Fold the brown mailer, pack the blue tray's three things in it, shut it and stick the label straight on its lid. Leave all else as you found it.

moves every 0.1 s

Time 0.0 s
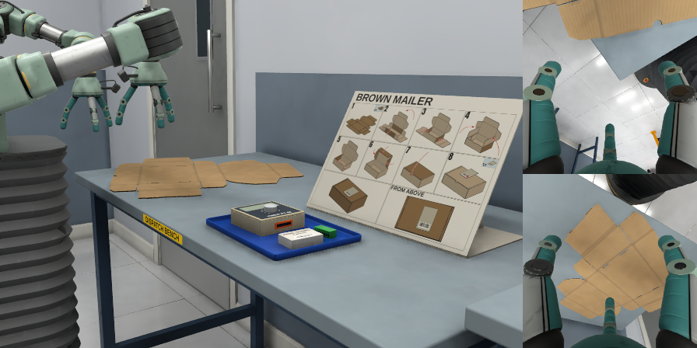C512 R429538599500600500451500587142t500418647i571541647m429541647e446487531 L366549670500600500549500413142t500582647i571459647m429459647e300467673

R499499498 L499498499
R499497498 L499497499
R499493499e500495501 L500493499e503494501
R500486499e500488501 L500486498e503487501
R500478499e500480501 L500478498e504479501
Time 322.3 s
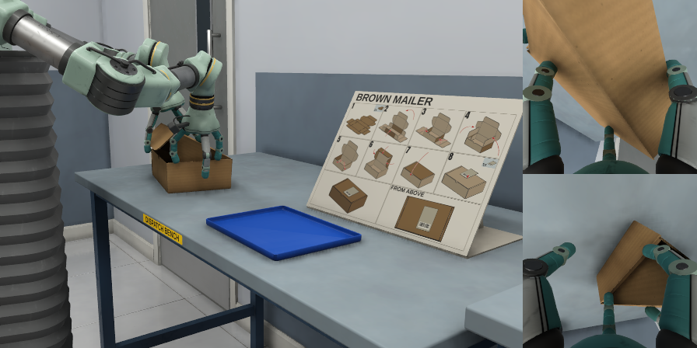C512 R461564586490596525466473590109t500438647i551531647m442531646e430513511 L443554621522597509409524466142t500586645i574456645m426456645e386503670

Rm505500500 L505501502498499504500t500487505i496506503m504506503
Ri502494501m506500501 Lt500487505i495506503m505507503
Rm506500501 L502503501
Ri502494501m507500501 Li494506503m507508504
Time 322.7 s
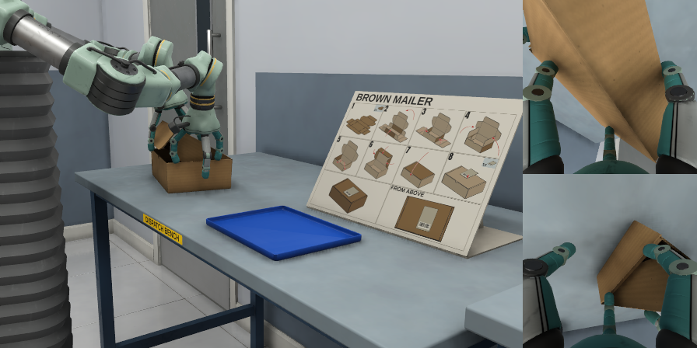C512 R461564586490596525466473590109t500438647i552531647m443531646e431513512 L444553622521598508409522465142t500582647i573457645m426457645e387503670

Ri502494501 Li494506503
Ri503494501m507499501 Li494507503m508508504
Rm507499501 Lt500492503i493506503m509507504
Rm507499501 L502504501498500504500t500498500i488507501m513508502
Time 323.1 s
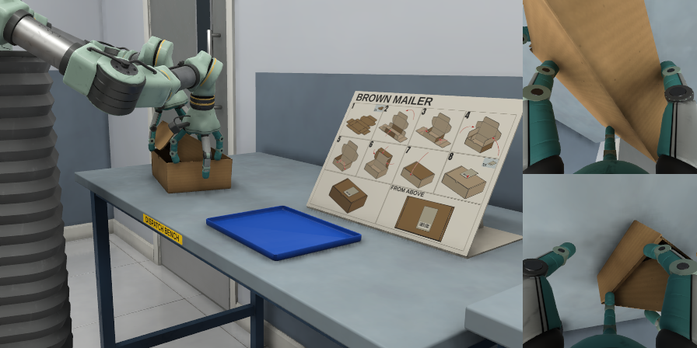C512 R461564586490596525466473590109t500438647i552531646m445532646e431513511 L444553622521597508409522465142t500582647i573458645m426457645e387503670

Rm507499501 L504504502498502505500t500499500i487507501m514508502
Ri503494501m507499501 L505503503498502506500t500499500i486508501m515508502
L504502503498502505500i485509502m515509502
Ri503493501m507498501 L503502503498501505500t500487505i487509505m513509505
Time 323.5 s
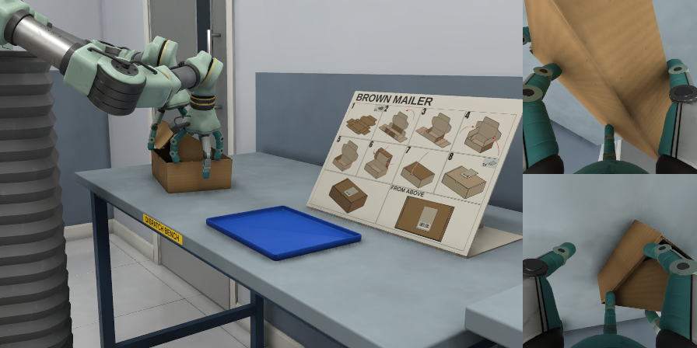C512 R461564586490596525467473590109t500438647i553531647m446532646e431513511 L446553622518598507408519467142t500589644i568459643m432459644e387502669

L502502503t500475508i474517507m526516507
L502501502498500504500t500464509i462524504m538524504
Ri504493501 L503501502499500504500t500468506i465522501m535522501
Rm506498501 L504498502499500503500t500477501i480512498m519512498
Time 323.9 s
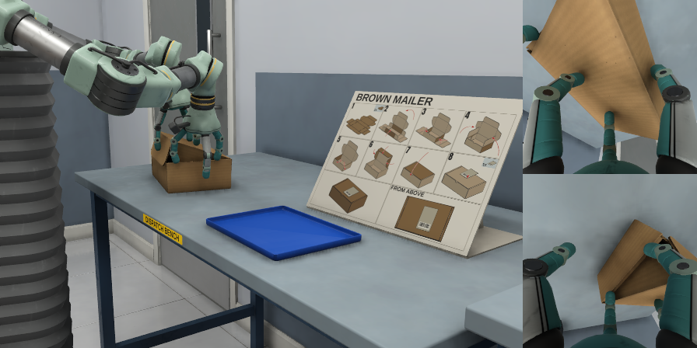C512 R461564586490596525467473590108t500438647i553531647m447532646e431513511 L446554622515599505407516467092t500571650i538476649m461476649e388502669

L504499502499500503500t500474497i488509495m512509495
Ri504494501m506498501 L504499503499500504500t500479497i499503497m501503497
L503498502498500506500t500486499i507499499m493498499
Rm505498501 L503497502498500507500t500489500i511497501m489497501
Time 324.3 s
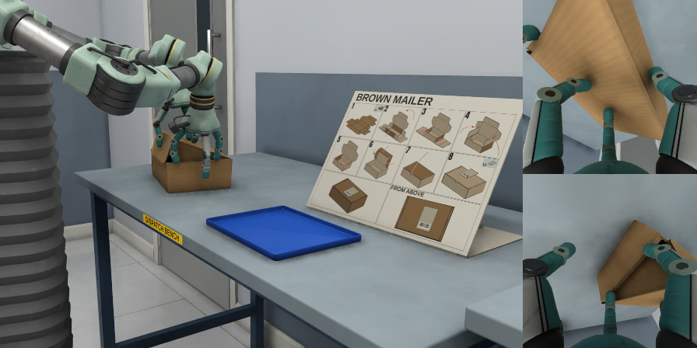C512 R461564586490596525467473590107t500438647i553530647m447531647e430513511 L447553623511599504406512467079t500567647i531478645m468478646e389500668

L502496502497500508500
Ri505495500m504497501 Lt500491500i509498501m492498500
L501498501498500504500t500493501i508499501m494498500
Lt500494500i507499500m493498500
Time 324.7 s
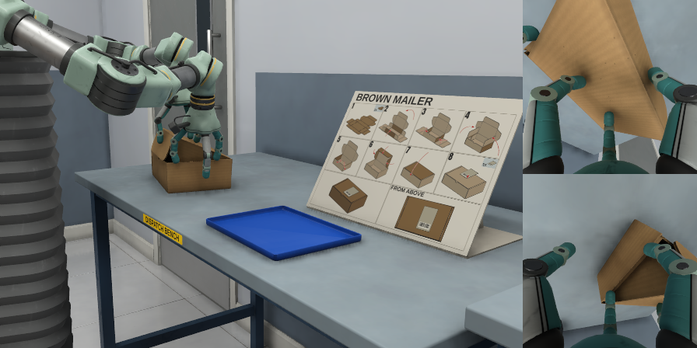C512 R461564586491596525466473590107t500437647i553531647m448531647e430513511 L447552623504600501406505467092t500567646i539475646m459475647e391498667

Rm503497501 Lt500495501i507499500m494498500
Li506499500
Rm502497501 L501499501t500495501i505499500m496499500
hold
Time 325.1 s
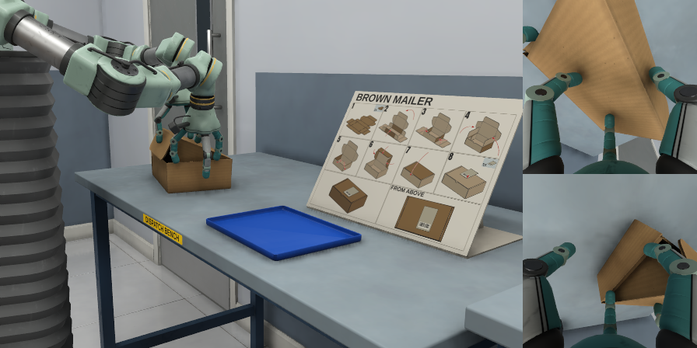C512 R461564586491596525466473590107t500437647i553531646m448531647e430513511 L447552623503600501406503467101t500569646i546473647m453473647e391498667

hold
Ri505495501 Lt500491501i505497500m495497500
Rm501498501 Lt500493501i508495500m492496500
Lt500492501m493496500
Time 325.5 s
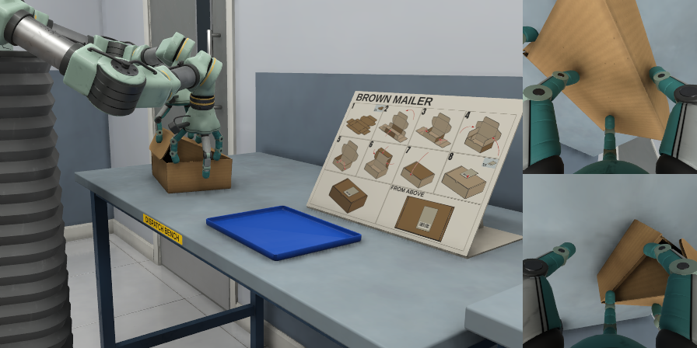C512 R461564586491596525466473590107t500437647i553531647m448531647e430513511 L447552623503600500406503467108t500569646i551471647m449470647e391498667

Ri506495500 Lt500492501
Lt500491501
Ri506496500m500497501 Lt500490501
L503497502t500489501
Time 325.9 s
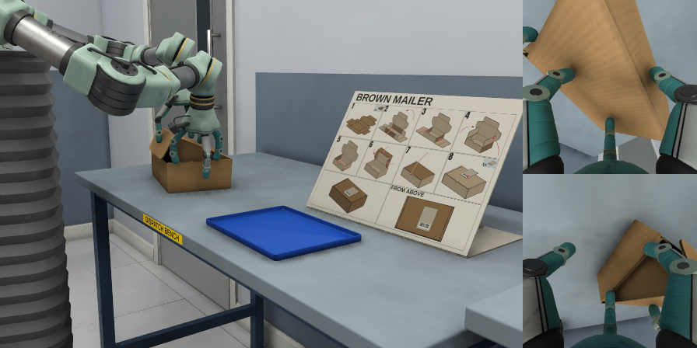C512 R461564586491596525466473590109t500437647i556529647m447532647e430513511 L447552623503600501406503467114t500568646i555468647m445468647e391498667

Ri502499500m500497501 L503496502t500489501
Ri497503500m504496501
Ri495504500m506496501 L501497500t500493500
Rm506495501
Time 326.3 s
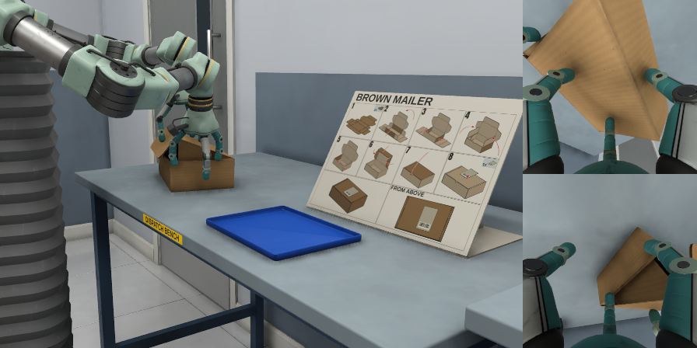C512 R461565586493597525465474590112t500438647i556529647m443532646e430514510 L448551623503600501406503467111t500563646i555468647m445468647e391498667

R499499500500500500500m507495501 L499499500500500500500
Rm508495501 Lt500494501
Rm508495501 Lt500495501
Rm506497501
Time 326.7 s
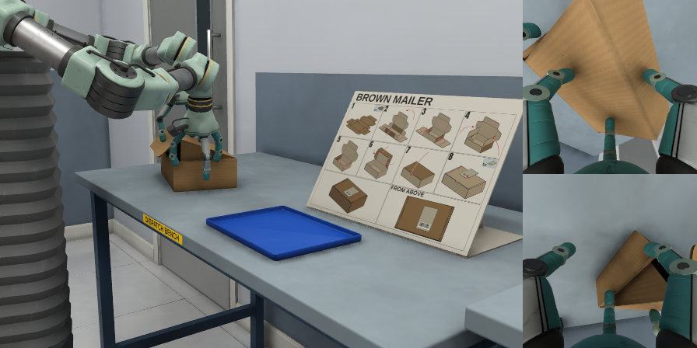C512 R461565586494596526465474590106t500438647i554531647m449528647e430514510 L448552623503600501406503467109t500560647i555468647m445468647e391497667

Rm499502500 Lt500498500
Rm497503500 Lt500500501
Rm496503499 Lt500501500
R498501499498500501500 L500498500t500502500
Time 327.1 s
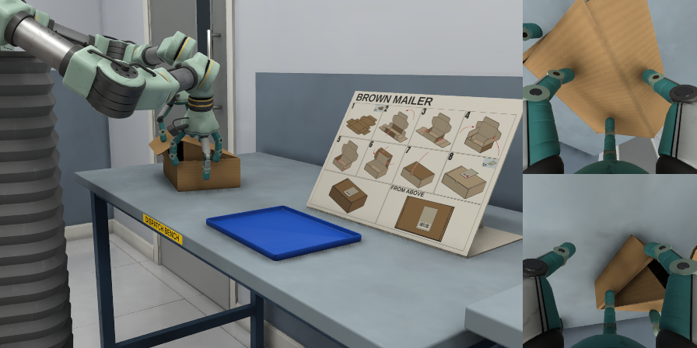C512 R461565586493597525465474590107t500437647i554531647m448530647e430514510 L448551623503600501406503467109t500560647i555468647m445468647e391497667

R498503499497499502500 L501496500500499499500t500502500
R498503499497499502500 L503494500t500502500
L504493501500499500500t500502500
L506493502500500501500t500502499
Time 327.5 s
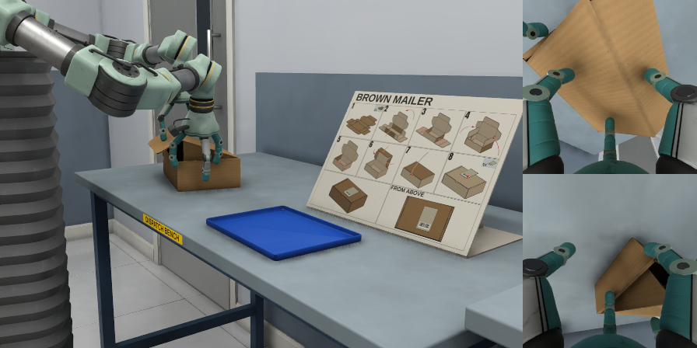C512 R461566586491597522465476591108t500437647i554531647m446531646e430513512 L449550623503600501406503466111t500563647i555468647m445468647e392497667

L507494502
L508495502500500501500
L507497502
L504498502499500501500
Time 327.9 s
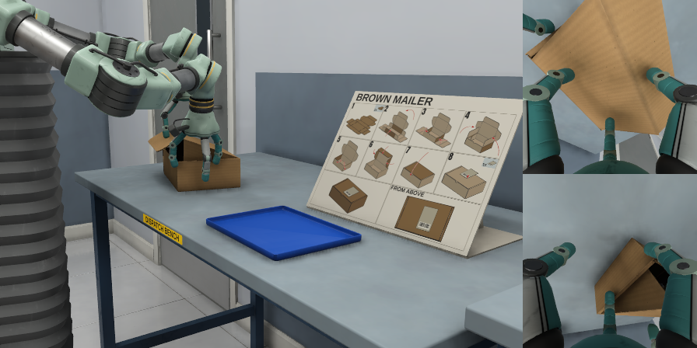C512 R461566586491597522465476591109t500437647i554531647m446531646e430513512 L451549624502600501406502466113t500566646i555468647m445468647e393495665

hold
hold
Lt500497501
hold
hold
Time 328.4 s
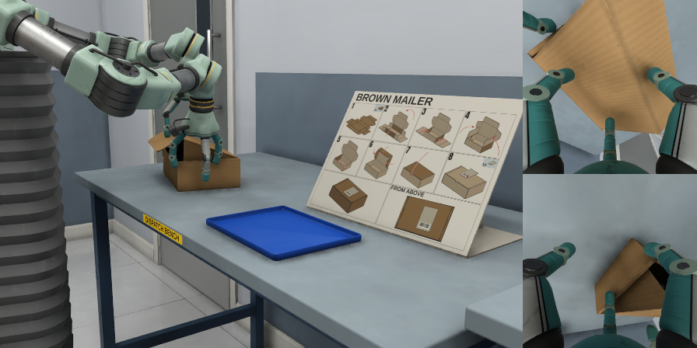C512 R461566586491597522465476591109t500437647i554531647m446531646e430513512 L452549624501600500406501466113t500566646i555468647m445468647e394495665

R502489500500501500500 L492503495503501494500t500496501
R506480501 L485508490505502487500
R513477507500503500500 L480511486506502482500
R517483512500504500500 L479511486507502480500
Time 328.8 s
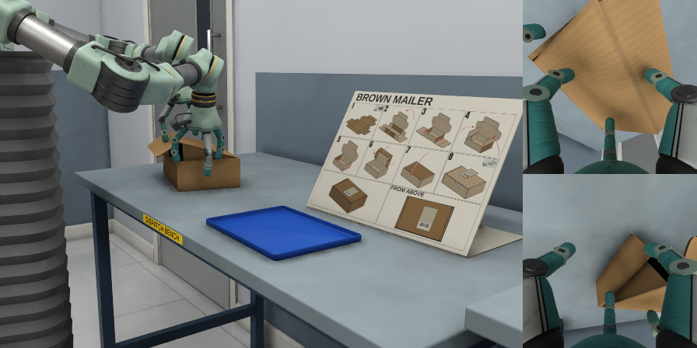C512 R463562586491597522466476591109t500437647i554531647m446531646e432511512 L449551622511599504406512468111t500563647i555468647m445468647e391498667

R515494515500504500500 L480510488506501480500
R510505513 L481509491506501480500
R505511508 L482509493506500480500t500500499e481526505
R501513504 L483508494507500480500
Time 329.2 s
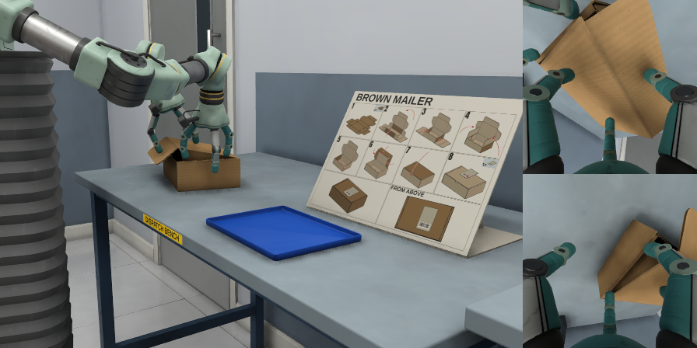C512 R467562591492597523469476592109t500437647i554531647m446531646e433509518 L444554619532594511411534471110t500562647i555468647m445468647e385505670

R500513501 L483508494507500480500t500501499
R499512500 L485507495506500481500
R498512499m499500501 L488506495504500486500t500502500
L494503498
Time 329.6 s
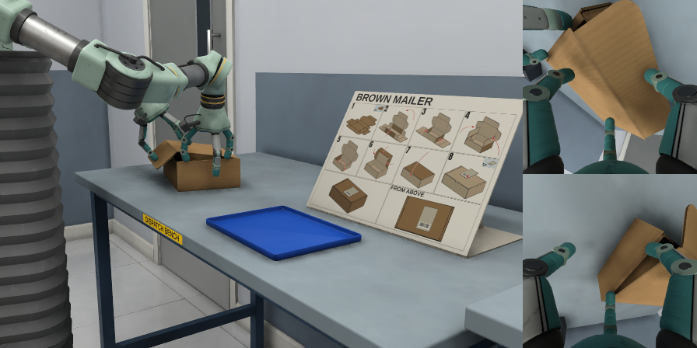C512 R467564591492597524469474592109t500438647i555532646m447532646e432510519 L440557618551585517420553474111t500563646i555468647m445468647e379513671

Ri498499501 Lt500502500
Ri498498501
Rm498498501
Ri497497501
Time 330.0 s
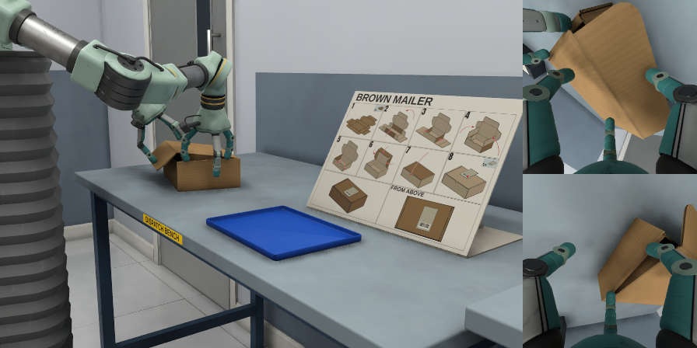C512 R468564591492596526469473591110t500438647i555533646m447532646e432511518 L439557617553583517421556474112t500564646i555468647m445468647e379514671

hold
Ri496496502m497497501
hold
R497511501496501500500 L500499501
Ri496496502m497497501
Ri495496502 Lt500500501
Ri495496502m496497502
hold
Ri494496502m495497501
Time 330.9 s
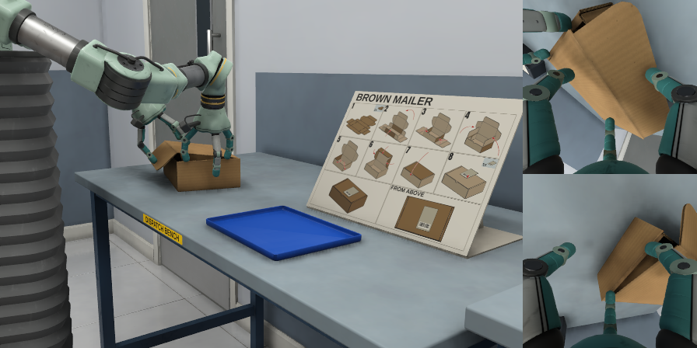C512 R468564591492596526470473591109t500438647i555531647m448531647e432511519 L439557617553583517421556474112t500564647i555468647m445468647e379514671

hold
Ri494496501 L502502502501501497500
Ri494496501m494497500 L505507503502501493500
L509508505503501491500
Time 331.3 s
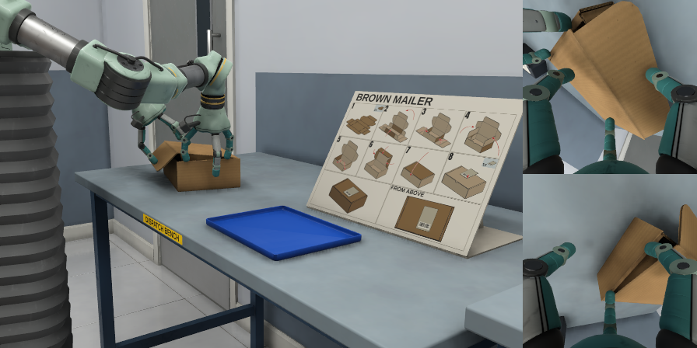C512 R467564591492596526470473591109t500438647i555531647m447531647e432511518 L440557618555582518422558475112t500565647i555468647m445468647e378514671

Ri493496501 L512504506503500492500
L515497507501500497500t500499500
L516490506499500503500
L517486507497500509500t500497500
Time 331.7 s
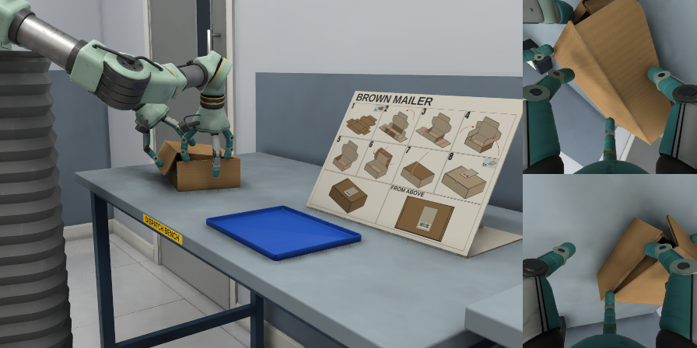C512 R467564591492596526470473591108t500438647i554531646m447531647e432511519 L444558619559579519425562476114t500568647i555468647m445468647e378515671

L517485506496500514500t500495500
L518485507494500517500t500494500
Rm497498500 L518485506493500519500t500493500
L519485506493500520500
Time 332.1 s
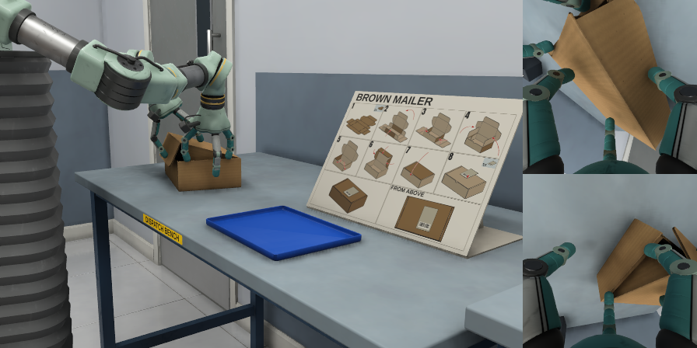C512 R467564591492596526470473591109t500438647i553532646m444530647e432511519 L449554621544588515416547473114t500567646i555468647m445468647e383507671

Rm498499501 L519486506493500521500t500493501
L520490506493500521500t500493501
Rm499499501 L520494506493500520500t500492501
Rm499499501 L517497505494500517500
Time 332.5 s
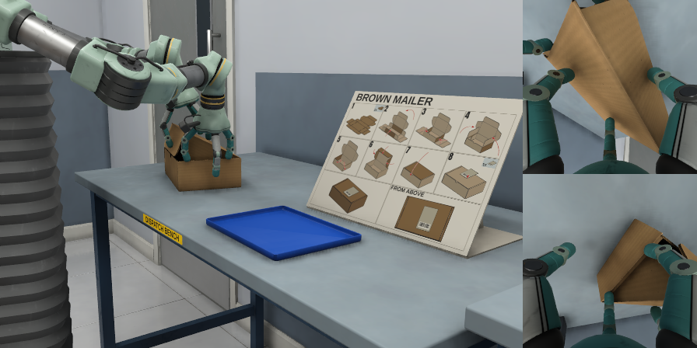C512 R467564591492596526470473591109t500438647i553532646m444530647e432511519 L454551623523597508408524470113t500566646i555468647m445468647e390499667

Ri496495502m500499501 Lt500492501
Lt500492501
Ri496494502m500499501
L501499501499499500500
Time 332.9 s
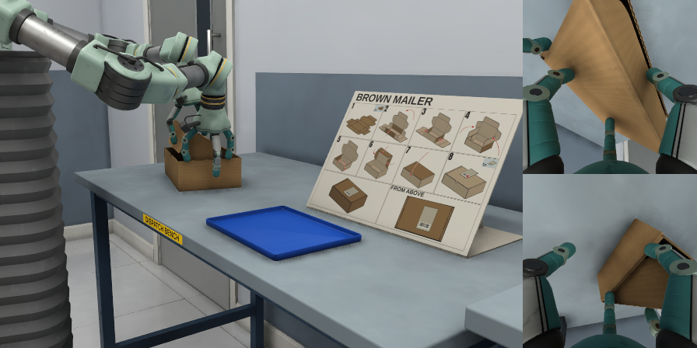C512 R468564591492596526470473592110t500438647i554532647m445531647e432511519 L456551623513599505406514470112t500564646i555468647m445468647e393497664

Rm501499501 Lt500493501
Rm501499500
L500502500500500498500
L498507500502501494500
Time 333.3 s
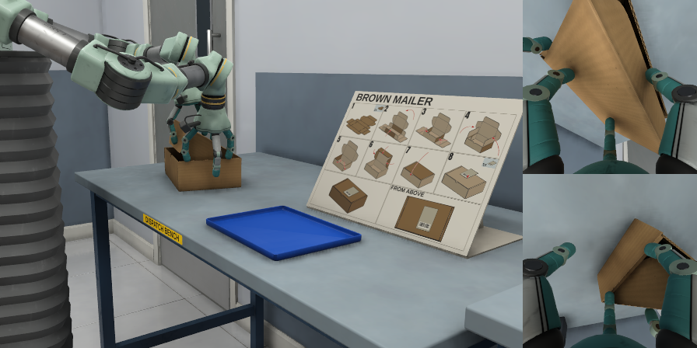C512 R468564591491596526470473592110t500438647i554532647m445531646e432511519 L456551624513599504406514470111t500563647i555468647m445468647e393497664

Ri495493501m502499501 L496512500503501491500
L494515500504500489500
L491513499503500490500
L488508498501500494500
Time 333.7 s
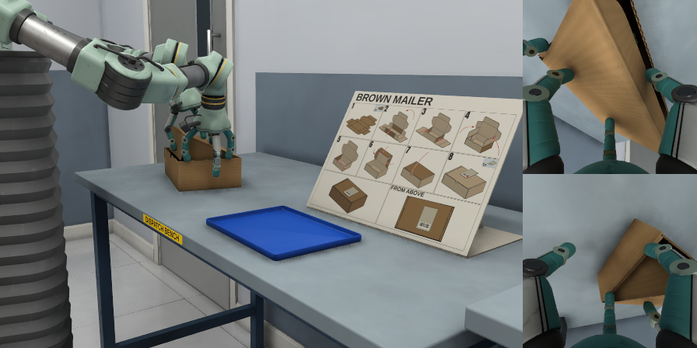C512 R468564591491596526471473592110t500438647i554532647m445531646e432511519 L455555623523597508408524471112t500563647i555467646m445467647e390501666

Rm503499501 L484504496500500498500t500495500
L482501495499500501500i500503500
L483500495t500496500m500504500
L489499497499500502500t500502500m501503500
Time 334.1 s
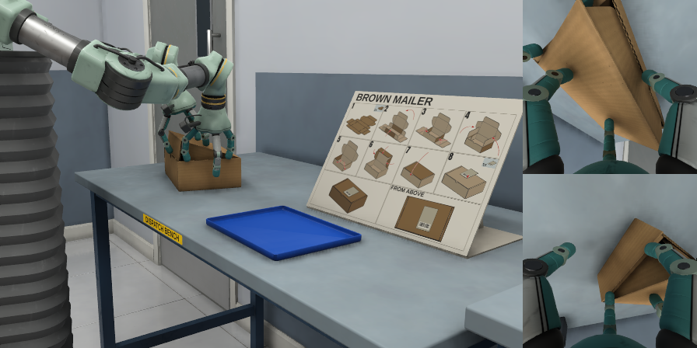C512 R468564591491596526471473592109t500438647i554531646m445531646e432511519 L450556622525597508408526471110t500559647i556467646m444466647e388503669

Rm503498502 L494499499500500502500t500505500i499503501m501504500
hold
Ri494493502
hold
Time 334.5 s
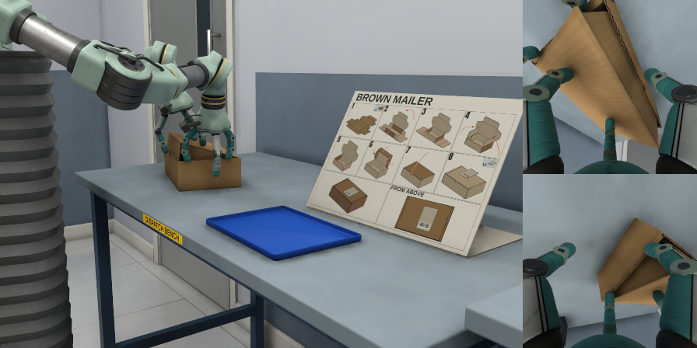C512 R468564591492596526471473592109t500438647i554531646m446531647e432511519 L449556622524597508408525471112t500563647i556467647m444468646e388502669

Lm501502500
Rm504499501 L496496499499500501500i498503500
L491487497499500503500m502502500
L484481496498500505500
Ri494492501 L478478494498500507500i499500500m500499501
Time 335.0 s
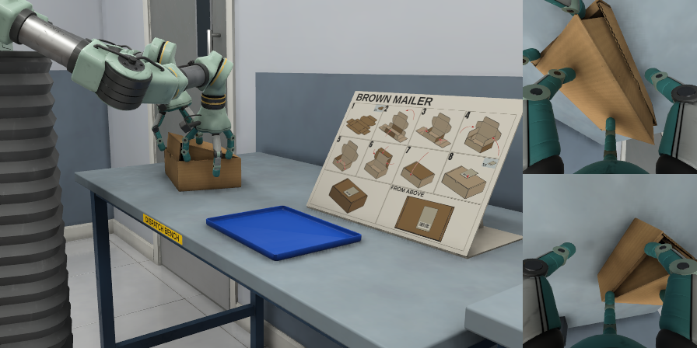C512 R468564591492596526471473592109t500438647i555531647m446531647e432511519 L447553621521597507407522470109t500563647i555470647m445470646e388500670

Ri493492501m504498501 L473482493498500508500i501499500m499498500
L470488492498500508500i501498500
L474499493497500508500m500499500
L483512495498500507500
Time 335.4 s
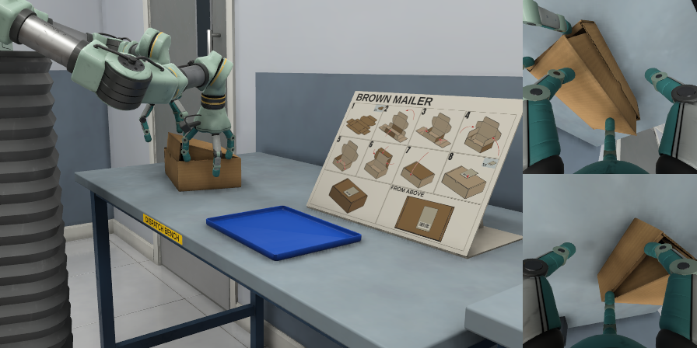C512 R468564591492596526471473592109t500438647i554531647m446531647e432511519 L438549618513599504406514470111t500564647i555468647m445468646e389495672

L491522498498500507500
L496527499e495521492
Ri493493501 L499527500499500504500e495522492
Rm505499501 L500525500499500503500
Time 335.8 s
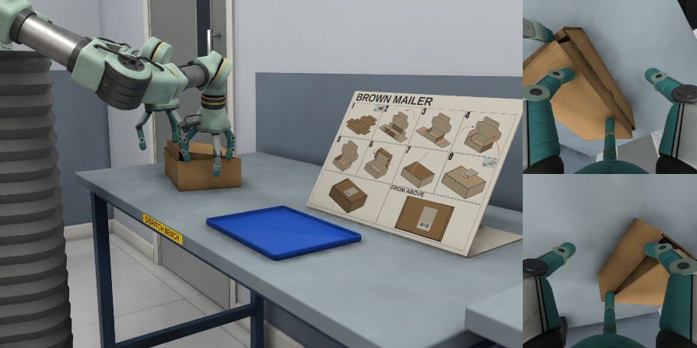C512 R468564591492596526471473592109t500438647i554531647m446531647e432511519 L435556617507600502405508470111t500563647i555468647m445468647e387500671

L500521500499500503500
L500517500499500503500
Ri492493501 L500513500
hold
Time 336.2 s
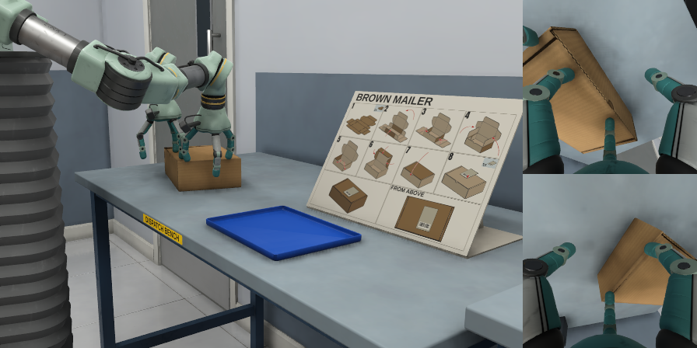C512 R468564591492596526471473592109t500438647i554531646m446531646e432511519 L436562617504600501405504470111t500563647i555468646m444468647e386504669

hold
Rm506499501
hold
hold
R497501499t500508500i490493501m509496501 L499494502t500491500i492504500m508504500
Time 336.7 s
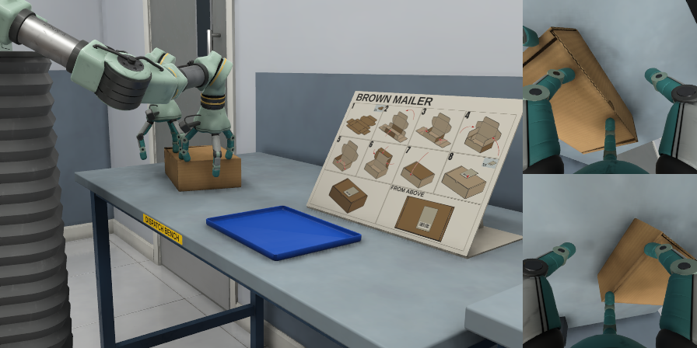C512 R468564591492596526471473592109t500438647i554531646m445531646e432511519 L436562617505600501405505470111t500563647i555469646m444468646e386505669

R497490497t500512500i488493500m512494500 L498484504t500488500i489506500m511506500
R497472490m511494500 L496468513m511506500
R496454483t500507500i489494500m511494500 L492454522t500494500i489506500m511506500
R496440476i489494500m510494500 L488446529t500497500i489506500m511506500e494463529
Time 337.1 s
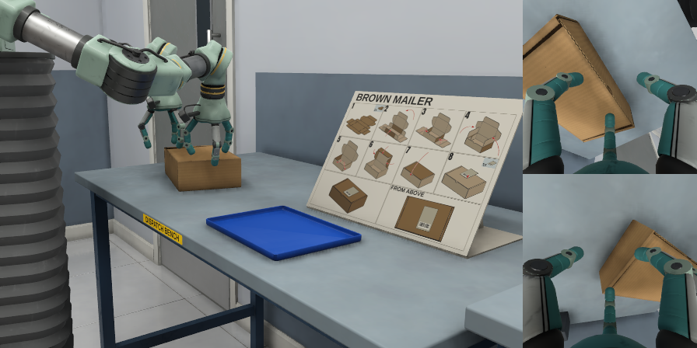C512 R468556588492597523470476592082t500450647i541523646m457525646e434507516 L435553622504600501405504470084t500551647i543475646m457475647e387499673

R494436473t500503500i489494500m511494500 L486443531t500497500i489506500m511506500e491462530
R495435472t500505500i490494500m510494500 L487443533t500495500i490506500m510506500
R496438473t500511500i490494500m510494500 L488446532t500489500i490506500m510506500
R498455480t500512500i490494500m510494500 L492461524t500488500i490506500m510506500
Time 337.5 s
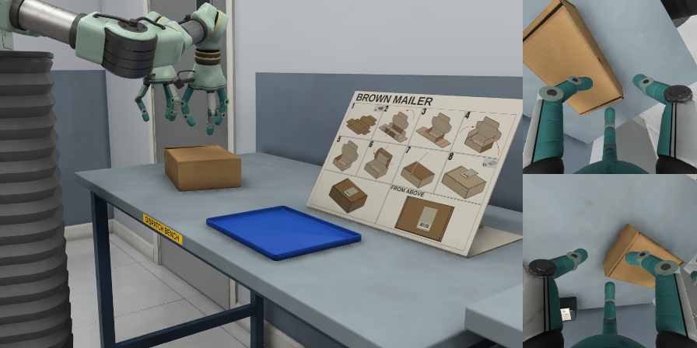C512 R466536579493597523470476592058t500458647i528516647m469518647e438495506 L431536632504600501405504470060t500544647i530482647m469482647e383486683

Rt500512500i496498500m510494500 Lt500488500i491505500m509505500
Rt500512500i496498500m504498500 L497491505t500487500i496502500m504502500
Rt500512500i497498500m504497500 Lt500497500
Rt500502499i496498499m503498499 Lt500492498i490506497m510506497
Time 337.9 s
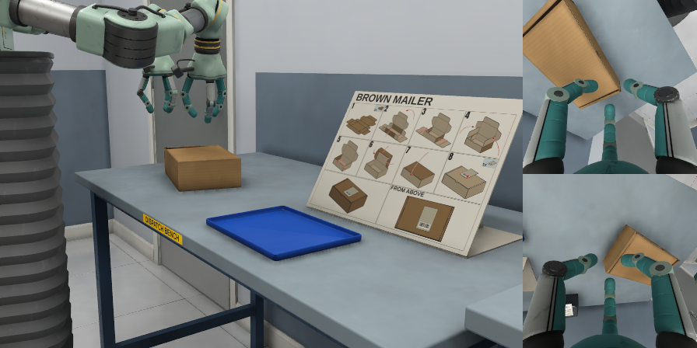C512 R466532578492597522470476592039t500472647i523513647m476514647e439491503 L430533634504600501405504470044t500532647i525486647m475485647e382481686

Rt500506497i489494496m512493496 Lt500496500i499501500m502501500
Rt500502499i498499499m502499499 Lt500492498i493504498m507504498
Rt500509498i493496497m507496497 Lt500499500i504498501m497498501
Rt500512497i489494495m510494495 Li503498501
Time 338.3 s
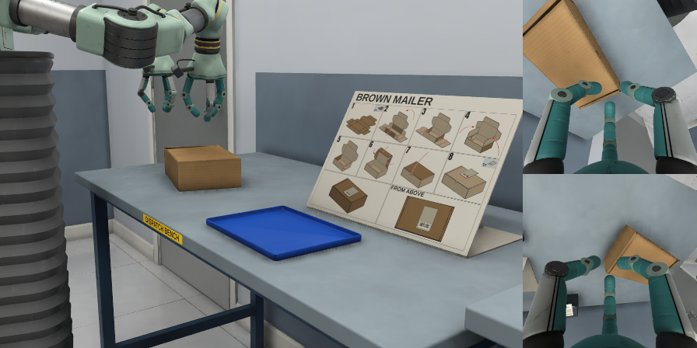C512 R466532577492597522470476592025t500478645i517509644m482510644e439491503 L430532634504600501405504470033t500526646i520488645m480488646e382481686

Rt500498501i502501501m499501501 L498499499t500501501
Rt500495503i507504504m494504504
Rt500493503
Rm495503502
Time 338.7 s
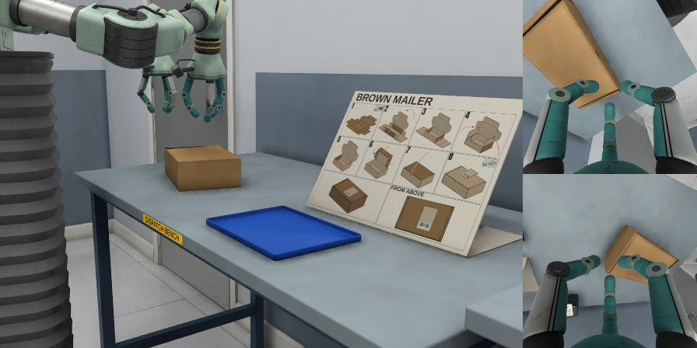C512 R466532577492597522470476592032t500475646i520512647m480512647e439491503 L430533634504600501405504470037t500527647i523487646m477487646e382481686

L499498499
hold
hold
B503497504
B511489516
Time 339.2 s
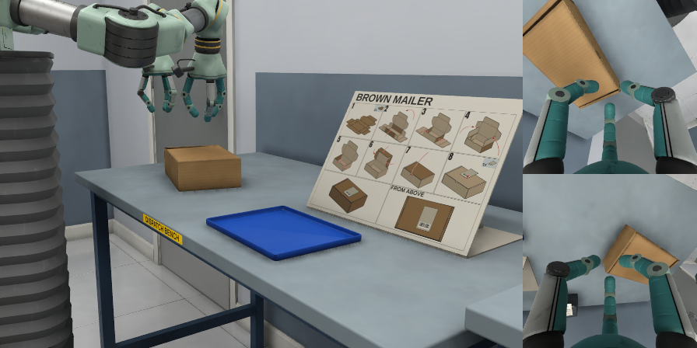C512 R467532578492597522469477592033t500475646i521512647m479513646e440491503 L430532634504600501405504469037t500527647i523487646m477487646e382481686

B522478533
B532469547
B538464555
B539463556
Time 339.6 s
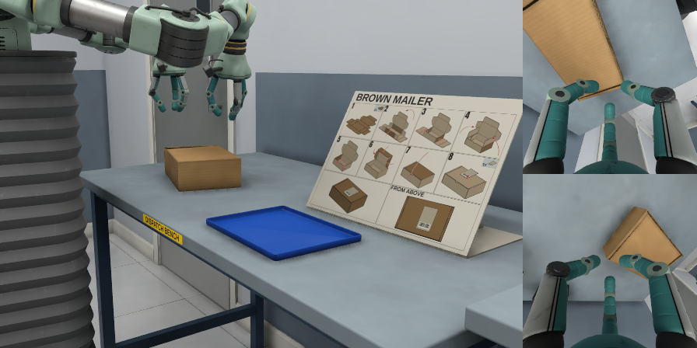C512 R483532590488597521457476587033t500475646i521512647m479513646e463491512 L438533640503600502410504456037t500527647i523487646m477487646e383481684

R498498500 B536466552
B529473542
B518483527
hold
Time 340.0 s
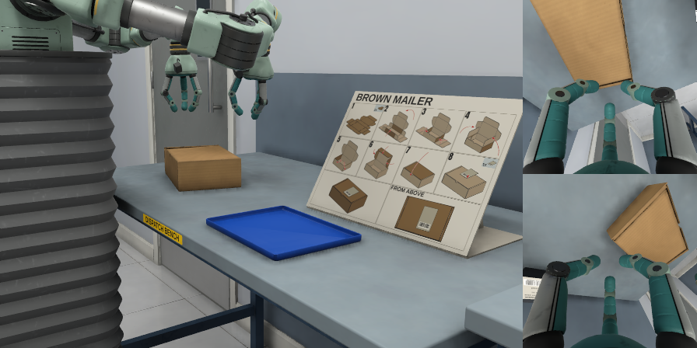C512 R493533601486597519447476582033t500475646i521512647m479513646e484491522 L444533646503600502416503446037t500527647i523487646m477487646e382481684

hold
hold
hold
hold
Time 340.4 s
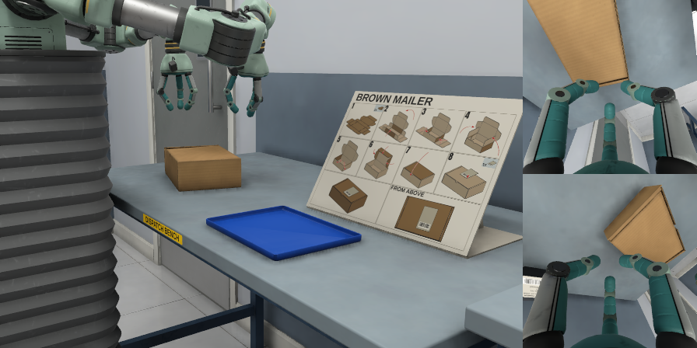C512 R490531601487597519447477582033t500475646i521512647m479513646e484491522 L441532646504600502416504447037t500527647i523487646m477487646e382481684

hold
hold
hold
hold
